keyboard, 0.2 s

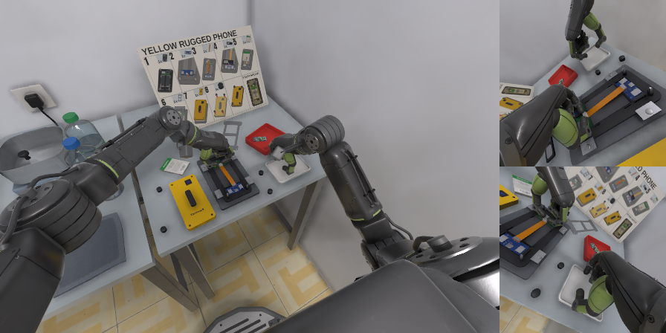R 93 500 439, 0 100 0, -48 0 88, 18, tips 17 23 107, 17 70 108, 6 43 74, -10 40 66, -21 39 60. L -93 520 460, 8 100 -2, -90 6 -44, 2, tips 18 -34 106, 19 -56 108, 7 -45 64, -10 -43 57, -22 -42 52. Base. Head -23 49. Camera 537, 0 76 66, 100 0 0

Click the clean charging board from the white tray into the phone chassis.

R> x1 L> z7 thumb 0 4 0 index 0 -4 0
